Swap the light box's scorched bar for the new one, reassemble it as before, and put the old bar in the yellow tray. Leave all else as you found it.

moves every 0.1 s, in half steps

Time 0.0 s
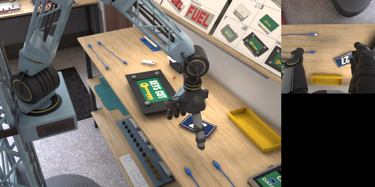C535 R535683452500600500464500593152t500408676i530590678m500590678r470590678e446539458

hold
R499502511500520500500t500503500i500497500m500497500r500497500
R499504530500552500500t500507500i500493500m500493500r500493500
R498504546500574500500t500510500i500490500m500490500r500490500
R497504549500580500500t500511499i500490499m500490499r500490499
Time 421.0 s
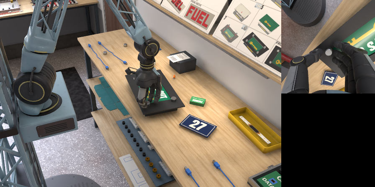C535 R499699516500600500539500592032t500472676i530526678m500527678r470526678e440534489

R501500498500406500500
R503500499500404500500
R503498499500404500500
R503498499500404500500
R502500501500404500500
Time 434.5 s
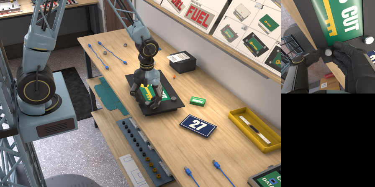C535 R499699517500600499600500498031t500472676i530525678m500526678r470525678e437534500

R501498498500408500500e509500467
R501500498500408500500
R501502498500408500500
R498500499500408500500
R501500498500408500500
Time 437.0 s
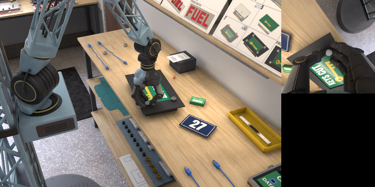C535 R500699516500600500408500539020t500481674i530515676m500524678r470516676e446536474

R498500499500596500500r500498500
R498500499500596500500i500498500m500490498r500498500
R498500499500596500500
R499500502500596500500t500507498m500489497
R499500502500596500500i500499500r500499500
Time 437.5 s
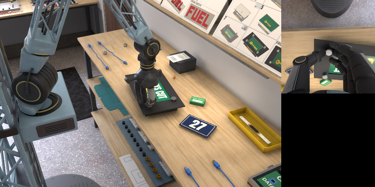C535 R500699516500600499475500597020t500481674i530512676m500523678r470514676e443535483

R500500500500596500500t500508497
R500500500500594500500
R500500500500594500500t500508497i500499500m500489497r500499500
R499502502500596500500
R501502503500596500500
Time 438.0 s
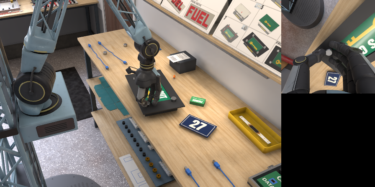C535 R499699516500600500561500580019t500481674i530511676m500523678r470513676e440534491

R502500501500594500500
R502500501500594500500
R502502501500592500500t500507498m500490497
R502502501500594500500r500501500
R502502501500596500500i500501500
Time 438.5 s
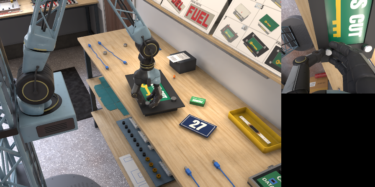C535 R499699517500600500599500512019t500480675i530511676m500523678r470513676e438533497

R502502501500596500500t500507498i500501501
R502502501498594499500
R502502501498594499500m500491498
R502502501500596500500t500506498
R502502501500596500500
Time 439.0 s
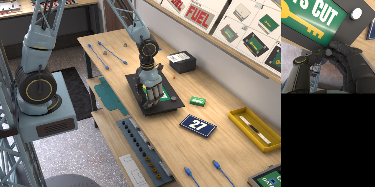C535 R500699517500600500563500423019t500480675i530512677m500523679r470514676e436534504

R503502499500596500500t500505499i500501500m500492497r500501501
R501502498500596500500t500504499
R501502498500596500500r500502501
R502502501500596500500t500504499m500493498
R502502501498594499500t500503499i500501500
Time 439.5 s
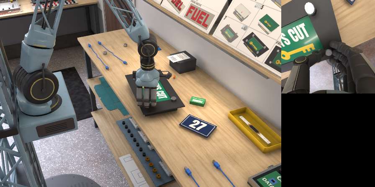C535 R500699517500600500478500403020t500480675i530513677m500523679r470516677e434534511

R500504500499594502500
R498504499499580502500m500493498
R500502500500544500500
Rm500492497
R497502501t500503499
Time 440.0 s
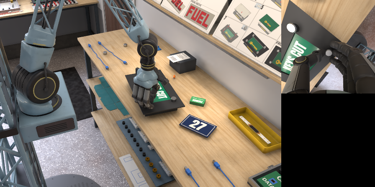C535 R500699517500600500436500423020t500480675i530514677m500523679r470516677e433535516

hold
Rt500502499m500495499
R499502502500494500500t500501500m500499500
R499502502500486500500t500499500m500501500
R497502501499476502500i500501500r500501500
R497502501499458502500t500498500i500502500m500501500r500502500
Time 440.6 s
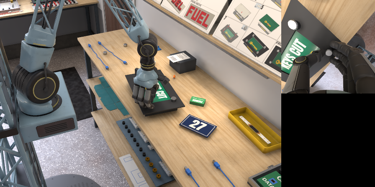C535 R500699517500600500442500419022t500479675i530514677m500525679r470516677e433535516

R497502501500430500500r500503500
R498500499500410500500t500495500i500505500m500504500r500505500
R498498499500404500500t500493500i500509501m500504500r500507501
R500500500500404500500t500493500i500509501m500502499r500507501
R500500500500404500500t500497501i500507501
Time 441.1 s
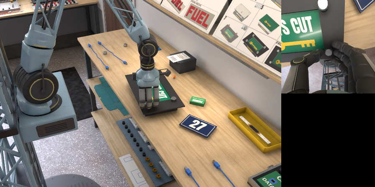C535 R500699517500600499521499402033t500473675i530522677m500529679r470523678e435534509

R498500499500404500500m500498500
R498498499500406500500m500498500
R498498499502406501500
R498500499502408501500
R498500499500408500500
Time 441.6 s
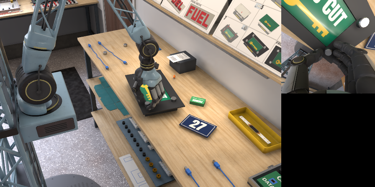C535 R499699517500600500590500456032t500472676i530525678m500527678r470525678e437534502

R498500499500408500500
R499500497500408500500
R501500498500408500500
R501500498500408500500
R501500498500408500500e509500467
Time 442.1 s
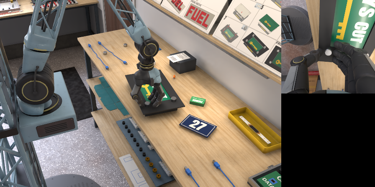C535 R499699517500600499591500541032t500472676i530525678m500527678r470525678e438533496

R501500498500408500500
R501500498500408500500
R500500500500406500500
R501500498499406502500
R502498496499404502500
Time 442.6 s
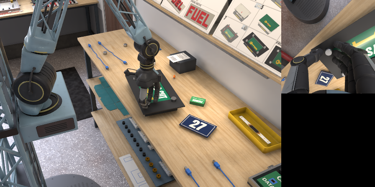C535 R499699516500600499526501597032t500472676i530525678m500527678r470525678e441534488

R503498499500404500500
R500500500500404500500
R500500500500404500500
R503500499500404500500
R503500499500404500500
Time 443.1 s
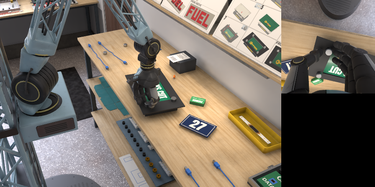C535 R500699516500600499439501579031t500472676i530525678m500527678r470525678e443535480

R502500501500406500500
R501500503500404500500t500504499i500497500m500496500r500497500
R499500502500402500500t500506499i500496500m500495500r500495500
R500500500500426500500t500506500i500496500m500495500
R501500498502500501500t500505500i500496500m500500499r500495500
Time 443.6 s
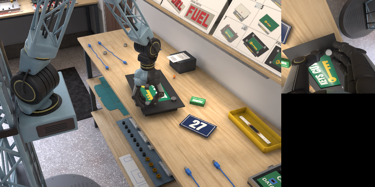C535 R500699516500600499401500510026t500475676i530523678m500524678r470522678e447537472

R500500500502570501500t500500499i500501500m500498499r500501500
R500500500500596500500t500503499i500499500m500496499r500499500
R500500500500598500500t500507497i500497499m500494499r500497499
R498500499500596500500t500510496i500495498m500492498r500495498
R498500499500596500500
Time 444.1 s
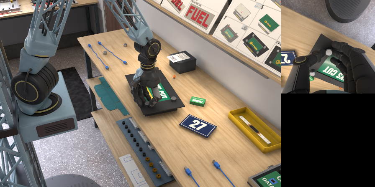C535 R500699516500600500434500575020t500480674i530519677m500524678r470518677e444535480

R498500499500596500500t500509497i500496499m500490498r500496499
R500502500500596500500t500506499i500498500m500491498r500498500
R499502502500596500500t500502500i500501501m500493498r500501501
R497502501499596502500t500499501i500503501m500494498
R496504500499596502500t500499501m500495499r500503501
